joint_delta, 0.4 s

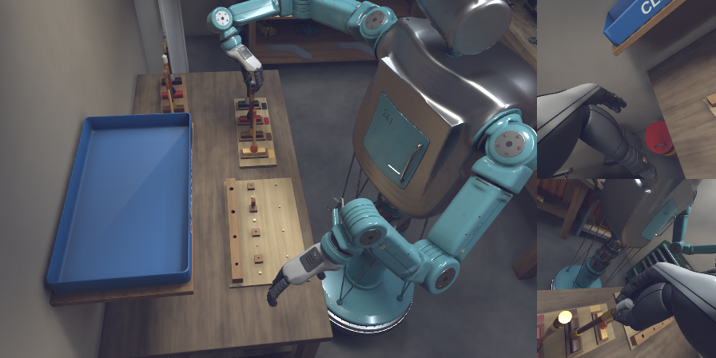R joints 53 78 -52 83 121 -101 -108, 337 -444 249, -3 6 -100, -40 91 7, 9, tips 16 36 124, 24 60 125, 6 59 125. L joints 42 17 -10 107 18 -106 15, 537 247 292, 0 0 -100, -100 0 0, 96, tips 15 12 123, 21 -106 124, 4 -106 125. Torso joints 397. Base. Camera 782 552 1104, -30 -56 -77, -90 43 4

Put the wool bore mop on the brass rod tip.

R394682469635649854704491t502513496i499493498m499493497 L500500500499500500500500 B500500500
